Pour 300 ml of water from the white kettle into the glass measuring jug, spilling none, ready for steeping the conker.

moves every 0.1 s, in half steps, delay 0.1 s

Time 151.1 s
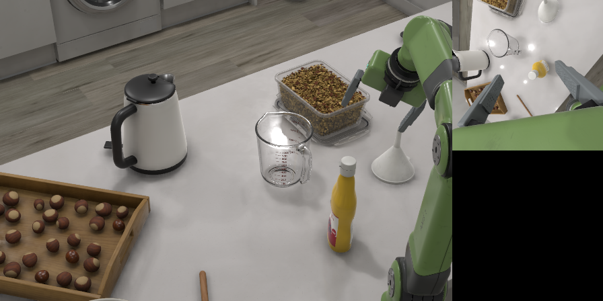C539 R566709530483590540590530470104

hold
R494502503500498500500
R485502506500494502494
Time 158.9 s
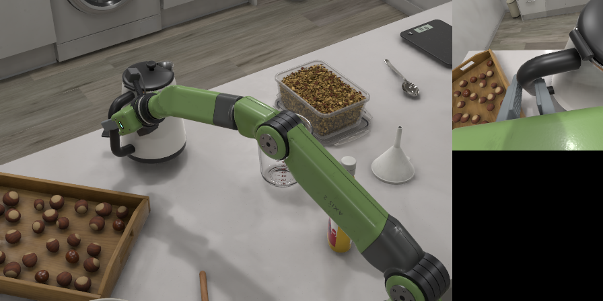C539 R431749578432557546559505580022

R507494503
hold
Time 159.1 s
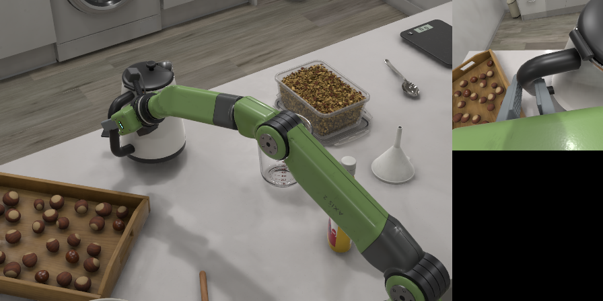C539 R431749578432557546559506580022

R510488498
R513482492507498495500
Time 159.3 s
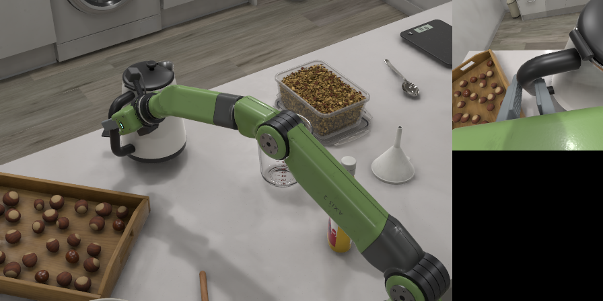C539 R432749578432557546559505580022

R523468482506496497500
R532458473504494499500
